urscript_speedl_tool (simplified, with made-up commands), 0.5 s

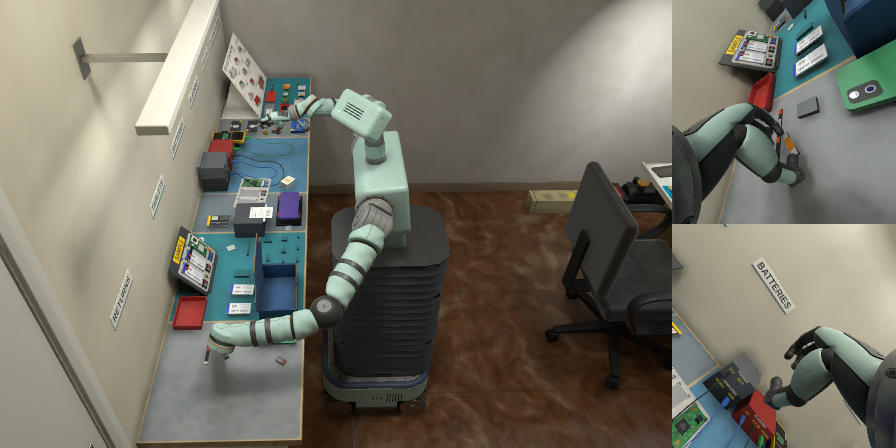R -271 1180 1878, -56 83 5, -82 -55 -17, 19, tips 14 17 91, 14 61 92, 6 37 62. L -350 1418 1025, 0 100 0, 54 0 -84, 20, tips 14 -16 91, 14 -61 92, 5 -37 54. Base. Camera 1450, 0 66 75, 100 0 0

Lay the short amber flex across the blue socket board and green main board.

right: speedl(in_tool([0.000, 0.000, 0.000, 0.00, 0.00, 0.00]), a=5)
right: rq_move(193)
right: set_thumb([0.000, 0.000, 0.000])
right: set_index([0.000, 0.000, 0.000])
right: set_middle([0.000, 0.000, 0.000])
left: speedl(in_tool([0.007, -0.014, -0.054, 0.00, 0.00, -0.03]), a=5)
left: rq_move(237)
left: set_thumb([0.000, 0.000, 0.000])
left: set_index([0.000, 0.000, 0.000])
left: set_middle([0.000, -0.002, -0.001])
set_base([0.000, 0.000, 0.000])
